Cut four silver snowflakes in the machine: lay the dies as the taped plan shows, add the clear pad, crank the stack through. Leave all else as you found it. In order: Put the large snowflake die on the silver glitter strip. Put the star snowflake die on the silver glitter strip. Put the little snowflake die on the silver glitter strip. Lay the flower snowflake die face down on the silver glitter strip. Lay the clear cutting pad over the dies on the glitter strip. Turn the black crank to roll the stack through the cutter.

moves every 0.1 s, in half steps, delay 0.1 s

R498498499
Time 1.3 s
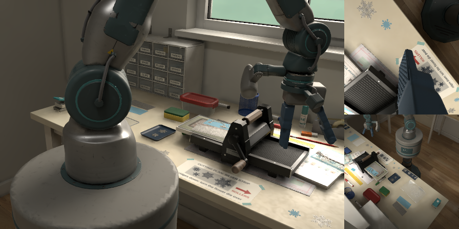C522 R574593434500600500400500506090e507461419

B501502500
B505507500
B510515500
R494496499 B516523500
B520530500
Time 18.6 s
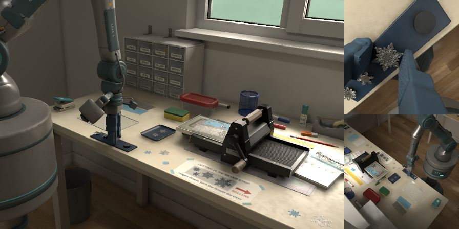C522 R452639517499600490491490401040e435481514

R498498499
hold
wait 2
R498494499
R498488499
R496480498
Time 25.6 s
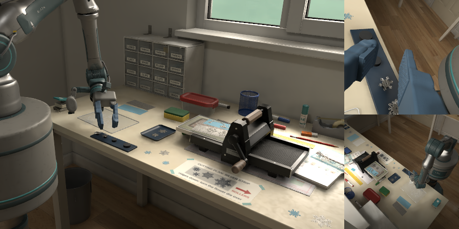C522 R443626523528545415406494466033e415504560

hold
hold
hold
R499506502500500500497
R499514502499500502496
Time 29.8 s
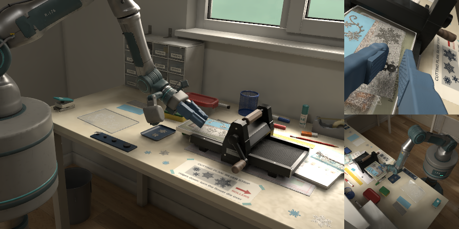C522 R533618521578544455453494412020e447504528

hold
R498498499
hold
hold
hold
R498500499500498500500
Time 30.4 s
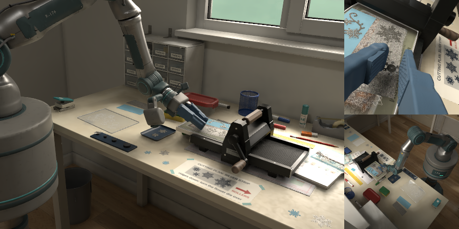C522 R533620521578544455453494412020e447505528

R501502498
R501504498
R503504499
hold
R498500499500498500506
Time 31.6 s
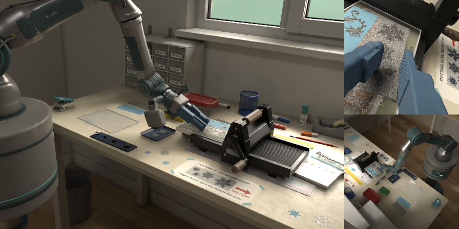C522 R534621521579544457455494411026e448506528

R499478497
R495474497502502501500
R482476500503504499500
R463482503504508500500
R434482504504512500500
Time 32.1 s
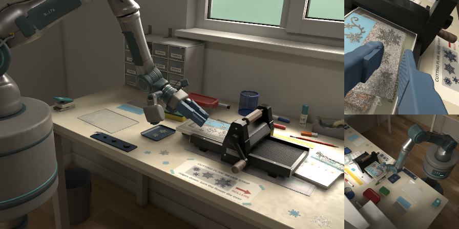C522 R532617521578544456453495412026e446503528

R407478505506518501503
R389478505508520502500
R385478505508522502500
R383480505506524501500
R382486506504524500500
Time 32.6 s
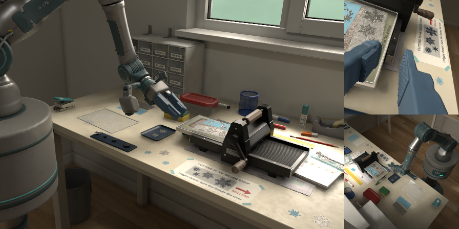C522 R508612523570548448440500420029e435494533

R381494508502522501500
R381498508502520501500
R382504506500520500503
R382510506497520501500
R382518506496518500500
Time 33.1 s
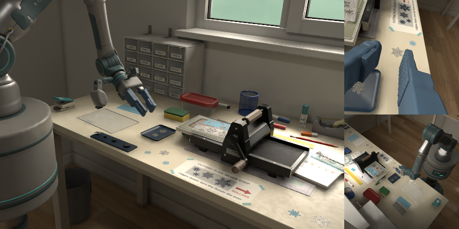C522 R479612525561549437427501431032e422489542

R382522506494518499500
R382528506491516500500
R383532509489516499500
R386538508488514497500
R393540507489512495500
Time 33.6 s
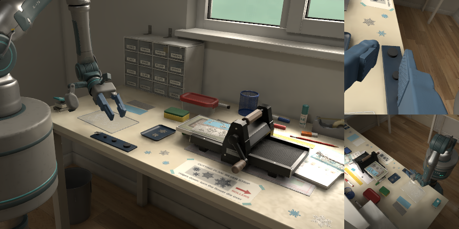C522 R450619528552543426419498441032e409496557

R417542503491508496500
R444540502495506497500
R471534500
R489522499
R496510498
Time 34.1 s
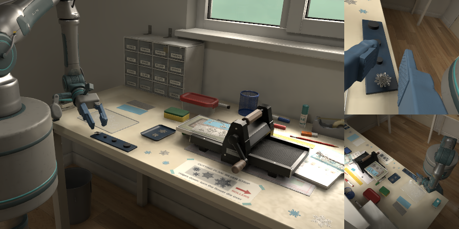C522 R434628529550537422416497446032e399509570

hold
R498500499
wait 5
R501498498
hold
hold
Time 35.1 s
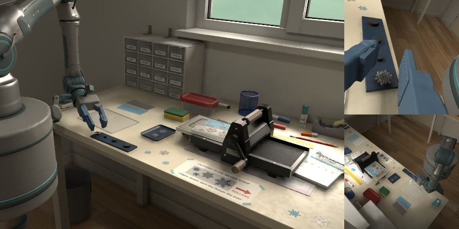C522 R434629529549538422416497446032e400510570

hold
R498506499
R497514501
R498520504
R499522502
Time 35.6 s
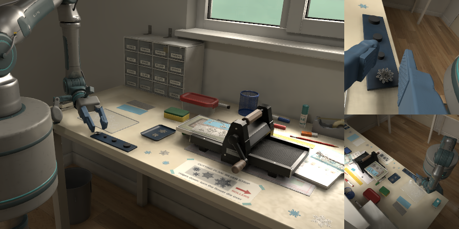C522 R435631529549538422416497446032e400512571

R500518500
R500512500500500500495
R500506500
R501504498
hold
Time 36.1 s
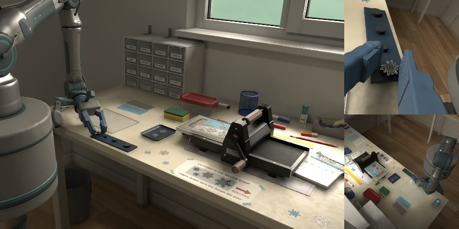C522 R435635530549537421416497446027e400516573

hold
R500498500500500500492
hold
R499498497
hold
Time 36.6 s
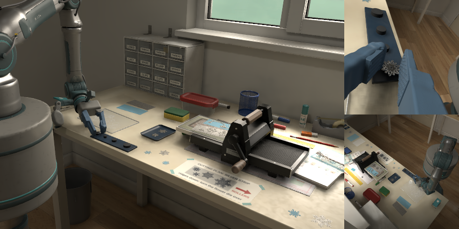C522 R435635530549537421416497446022e401517573

hold
R498498499500500500507
hold
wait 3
R499494497
R499488497
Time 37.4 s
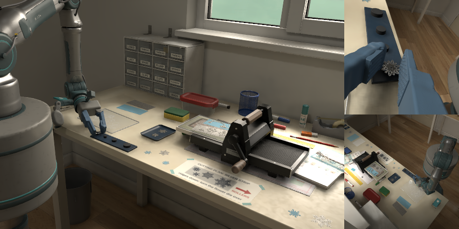C522 R435635530549537421416497446022e401517573

R499480497
R499474497502502501500
R505476498505512503500
R512478497512524508500
R526474497523542513500
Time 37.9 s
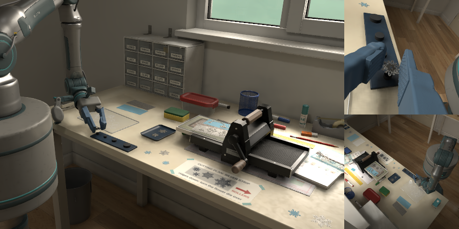C522 R435631530547539421415497448022e402511570

R537466497531554519500
R547460500540562523500
R550458502544562523500
R554454503550560521500
R557454507555556519500
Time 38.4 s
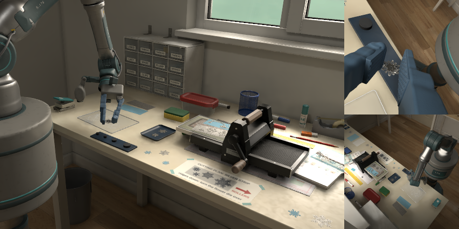C522 R445623530501565424401489489022e421494548

R562454509561550516500
R568456510565546513500
R575456511567542507500
R581458512569540504500
R590462511571536494500
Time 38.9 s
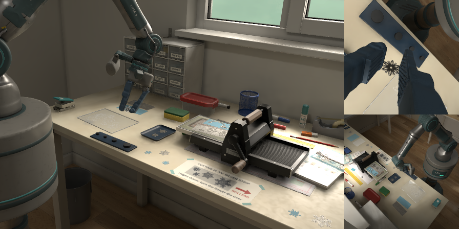C522 R462612532466590474407471521022e431480518

R597468510572534488500
R606474510570532478500
R615482510568530472500
R620492508561528465500
R624502505553530459500
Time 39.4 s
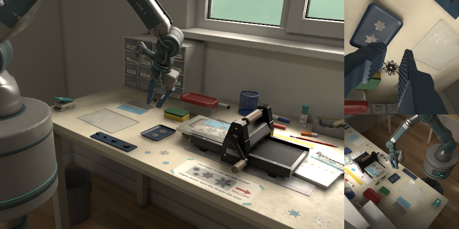C522 R487605535478589540410466527022e437478496

R623514503542530453500
R622524500532528451500
R611532499520526454500
R594538498512522461500
R562540500506516474500
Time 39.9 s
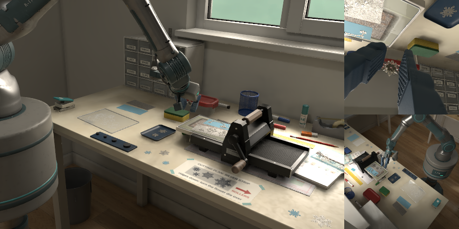C522 R519609535522570568409489540022e447487487

R530542501502508486500
R507534503501504494500
R496524503
R495512502
R495504502
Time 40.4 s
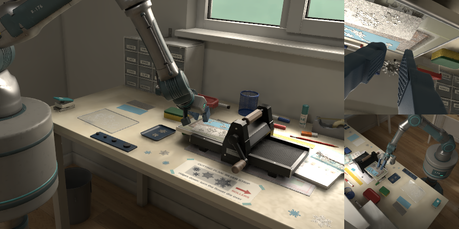C522 R528617535536564568412500547022e453495488

hold
hold
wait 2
R496500498
R496504498
R496508500500498500500
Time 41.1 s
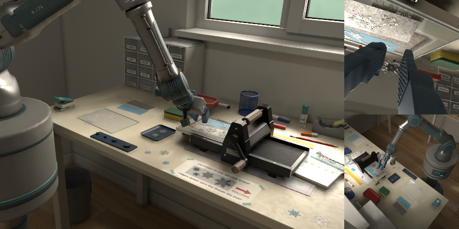C522 R528618536536564568412500547022e454496488

R496510500
R496510500
R496510498
R496508498
R498506499500498500500
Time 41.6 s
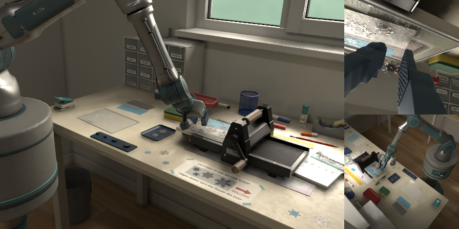C522 R528621536535564568411500546022e455498488

hold
R498498499500500500510
R496496498500500500505
hold
hold
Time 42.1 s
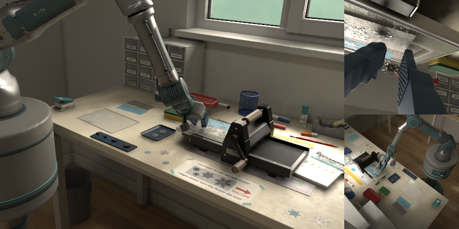C522 R527622536534565568411500546024e456499488

hold
hold
R498490499
R498482499
R498468499
R494462499
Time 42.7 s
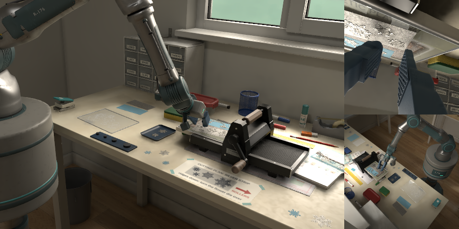C522 R528621536534565568411500545027e455498488

R481466507496490498500
R463478518491478496500
R434480533483458494500
R408476545477442492500
R397472551474432490500
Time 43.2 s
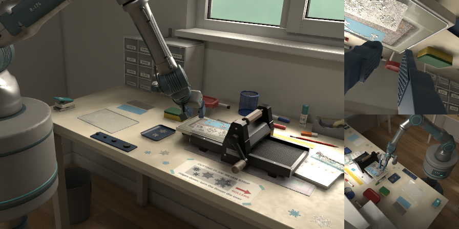C522 R521615540526568569405504532027e450491490

R394474552472430489497
R396476548470428488497
R398476547470428488500
R402478544469426486500
R403482543469426486500
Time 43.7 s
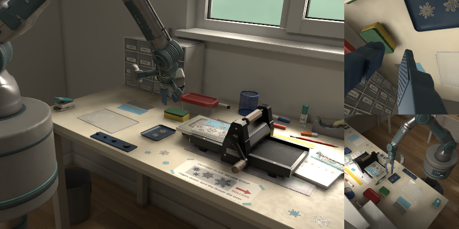C522 R495609552496583556405515471024e440481500

R405484542470426484500
R411486540472428485500
R416486538473430483500
R419490535475430484500
R420490533475430482500
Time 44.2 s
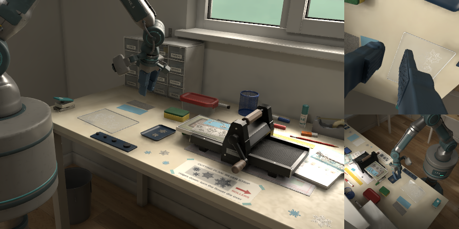C522 R473606562483595525444512418024e426475514

R422492534475430482500
R424494535474430481500
R424496535474428481497
R426496536476426480500
R426496536477426478500
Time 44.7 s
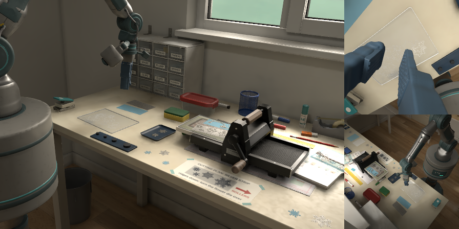C522 R454605572493600495503495400024e412472526

R426498536477426478500
R427500537478426476500
R429502537480426477500
R428502539480426477500
R429502542480426477500
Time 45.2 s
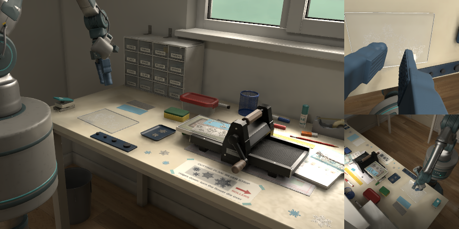C522 R436605581522595480559470425021e395471537

R429502542482426476500
R429504542484428477500
R433502539485432480500
R450502532490448484500
R466500520494466489500
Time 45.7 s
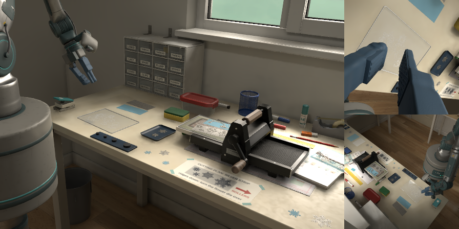C522 R418606592552585489582447478022e378473544

R485500508498484495500
hold
hold
hold
hold
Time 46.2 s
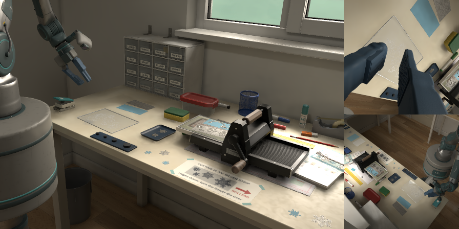C522 R414606595557582495581442493021e374474546

hold
R516512485
R532526473499500497500
R551544458500500496500
R562552452500500496500
R570558445500500496500
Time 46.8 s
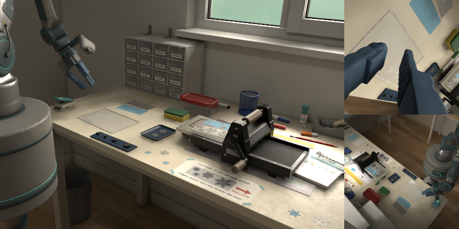C522 R420611591558581495581441493021e377476548

R570558445499498493500
R568558444
R568558446501500494500
R563556450501500494500
R554552455
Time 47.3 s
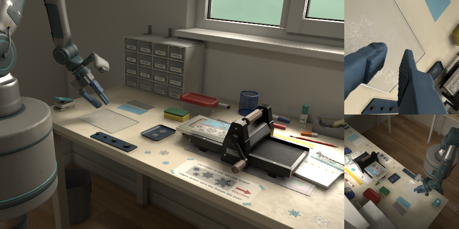C522 R438626578562578495578438494021e390484555

R533538471500500496500
R516526485
R499516497
R492510503
R477506511
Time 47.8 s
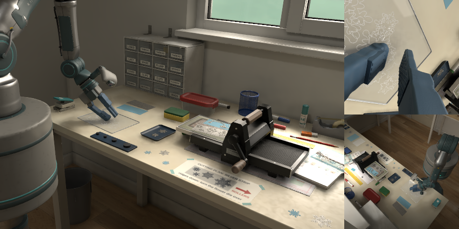C522 R446636572564577495576436493019e399492559

R459504521
R445504527
R439504526
R442504510
R447504486500500500503
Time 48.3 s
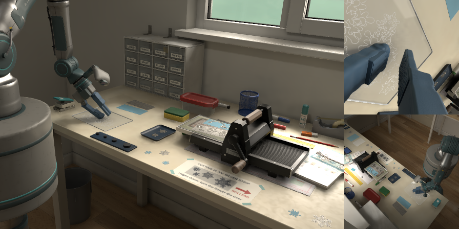C522 R437636577564577495576436493018e391493562

R451504464500500500503
R453504449
R455504446
R456504444
R458504445
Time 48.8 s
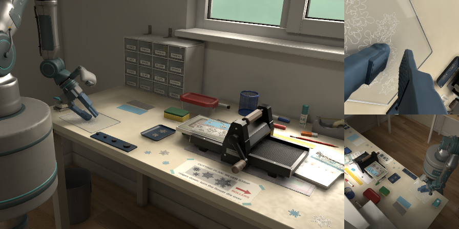C522 R425636570564577496576436493018e382492563

R458502445
R458502445
R457502446
R462504453
R473502463
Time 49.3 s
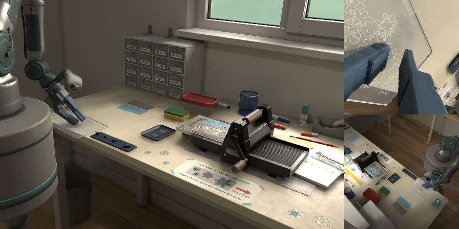C522 R414636558564577496576436493019e373491563

R484494477
R486484491
R467480509
R442482519498500499500
R422486530
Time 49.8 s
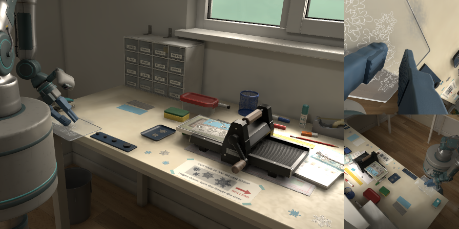C522 R409634554564577495577436493021e367489562

R414490532
R410494535
R410494535
R410494535
R414494532
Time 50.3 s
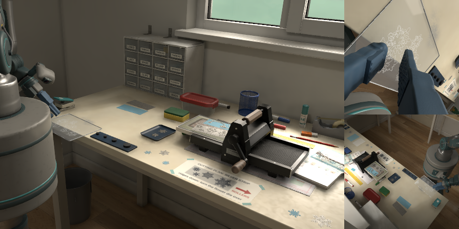C522 R387632562565576495576435494021e348488557

R427494528
R446494521
R471496511
hold
hold
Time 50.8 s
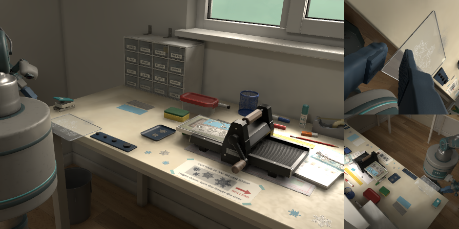C522 R370631569564576495576435494021e338488553

hold
hold
hold
R505498498
hold
hold
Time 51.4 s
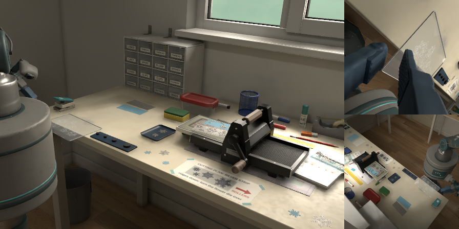C522 R371631569564577495576436494021e338488553

hold
R500500491501500489500
R499504484498500477500
R496508476496500463500
R496508471496500452500
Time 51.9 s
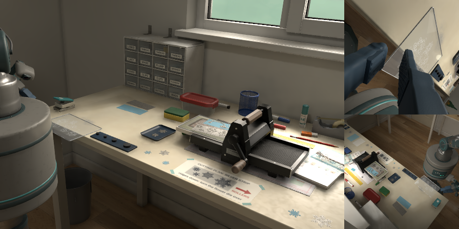C522 R371631567572570494569428494021e334491555

R495508469496498447500
R494508471494498446500
R495512478494500446500
R497516488496500447500
R498516495496500447500
